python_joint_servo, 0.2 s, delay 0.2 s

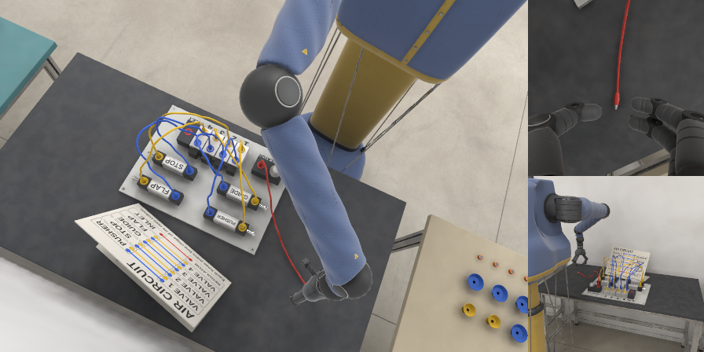R joints 87 -6 -122 67 -60 10 11, 802 187 98, -2 0 -100, -90 43 2, 40, tips 0 -32 158, 15 31 160, -15 30 160. Torso joints 924. Base. Camera 977 -18 1251, -33 -9 -94, -53 84 10
arm.servo_j([1.525, -0.099, -2.124, 1.164, -1.043, 0.179, 0.189])
arm.gripper.move(0.040)
arm.move_thumb(0.000, -0.032, 0.158)
arm.move_index(0.015, 0.031, 0.160)
arm.move_middle(-0.015, 0.030, 0.160)
torso.move(0.924)
base.move(0.000, 0.000, 0.000)

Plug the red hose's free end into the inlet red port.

arm.servo_j([1.454, -0.134, -2.167, 1.093, -0.990, 0.153, 0.180])
